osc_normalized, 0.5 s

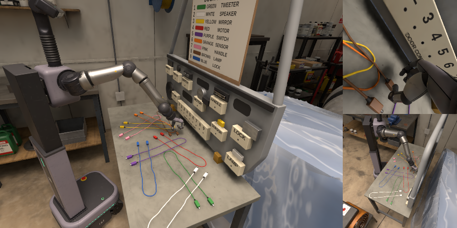R 486 -531 31, -6 -10 -99, 87 -49 0, 15, tips 14 20 91, 14 59 91, 5 36 63, -8 34 55. Base. Camera -293 -1093 673, 69 55 -48, 64 -77 3

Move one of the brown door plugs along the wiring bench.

[-0.026, -0.021, -0.113, -0.024, -0.010, 0.000, 0.62, 0.000, 0.000, 0.000, 0.000, 0.000, 0.000, 0.000, 0.000, 0.000, 0.000, 0.000, 0.000, 0.000, 0.000, 0.000]
